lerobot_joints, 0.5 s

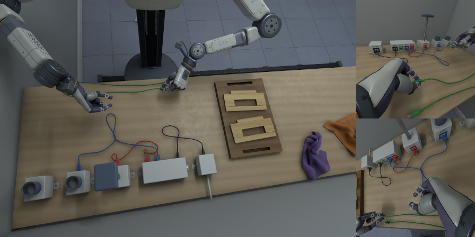R joints 49 70 -60 106 97 -52 73, 502 -226 139, -19 85 -49, 74 -20 -64, 8, tips 15 30 124, 15 64 126, 6 43 74, -10 41 66, -21 39 59. L joints 54 50 -98 126 -13 -40 127, 426 13 69, 7 -70 -71, -98 7 -17, 0, tips 15 -38 124, 16 -55 126, 7 -44 65, -9 -40 58, -21 -40 52. Torso joints 708. Base. Camera 826 -81 907, -27 16 -95, 14 98 13
{"right_j1.pos": 48.9, "right_j2.pos": 69.6, "right_j3.pos": -60.1, "right_j4.pos": 106.4, "right_j5.pos": 97.0, "right_j6.pos": -52.0, "right_j7.pos": 72.7, "right_grip.pos": 8, "right_thumb_x.pos": 15.1, "right_thumb_y.pos": 30.4, "right_thumb_z.pos": 124.5, "right_index_x.pos": 15.4, "right_index_y.pos": 63.6, "right_index_z.pos": 125.6, "right_middle_x.pos": 6.4, "right_middle_y.pos": 43.2, "right_middle_z.pos": 74.2, "right_ring_x.pos": -10.0, "right_ring_y.pos": 40.7, "right_ring_z.pos": 65.7, "right_little_x.pos": -21.0, "right_little_y.pos": 39.2, "right_little_z.pos": 59.4, "left_j1.pos": 53.7, "left_j2.pos": 49.7, "left_j3.pos": -97.8, "left_j4.pos": 125.7, "left_j5.pos": -12.8, "left_j6.pos": -39.6, "left_j7.pos": 127.2, "left_grip.pos": 0, "left_thumb_x.pos": 14.7, "left_thumb_y.pos": -38.2, "left_thumb_z.pos": 124.0, "left_index_x.pos": 16.0, "left_index_y.pos": -55.5, "left_index_z.pos": 125.5, "left_middle_x.pos": 6.7, "left_middle_y.pos": -43.5, "left_middle_z.pos": 65.4, "left_ring_x.pos": -9.5, "left_ring_y.pos": -40.1, "left_ring_z.pos": 58.0, "left_little_x.pos": -21.0, "left_little_y.pos": -39.7, "left_little_z.pos": 52.4, "t1.pos": 707.6, "forward.pos": 0.0, "left.pos": 0.0, "turn_left.pos": 0.0}

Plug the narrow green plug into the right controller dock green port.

{"right_j1.pos": 49.9, "right_j2.pos": 67.4, "right_j3.pos": -61.3, "right_j4.pos": 107.8, "right_j5.pos": 93.5, "right_j6.pos": -51.7, "right_j7.pos": 77.0, "right_grip.pos": 8, "right_thumb_x.pos": 14.9, "right_thumb_y.pos": 29.5, "right_thumb_z.pos": 124.7, "right_index_x.pos": 15.3, "right_index_y.pos": 63.5, "right_index_z.pos": 125.6, "right_middle_x.pos": 6.3, "right_middle_y.pos": 43.4, "right_middle_z.pos": 74.2, "right_ring_x.pos": -10.1, "right_ring_y.pos": 40.7, "right_ring_z.pos": 65.8, "right_little_x.pos": -21.3, "right_little_y.pos": 39.3, "right_little_z.pos": 59.0, "left_j1.pos": 45.7, "left_j2.pos": 35.1, "left_j3.pos": -89.2, "left_j4.pos": 111.4, "left_j5.pos": -49.8, "left_j6.pos": -34.4, "left_j7.pos": 133.3, "left_grip.pos": 0, "left_thumb_x.pos": 17.0, "left_thumb_y.pos": -54.5, "left_thumb_z.pos": 117.7, "left_index_x.pos": 19.0, "left_index_y.pos": -38.6, "left_index_z.pos": 118.9, "left_middle_x.pos": 6.7, "left_middle_y.pos": -45.0, "left_middle_z.pos": 62.8, "left_ring_x.pos": -10.4, "left_ring_y.pos": -41.4, "left_ring_z.pos": 56.8, "left_little_x.pos": -21.2, "left_little_y.pos": -41.3, "left_little_z.pos": 50.9, "t1.pos": 707.4, "forward.pos": 0.0, "left.pos": 0.0, "turn_left.pos": 0.0}
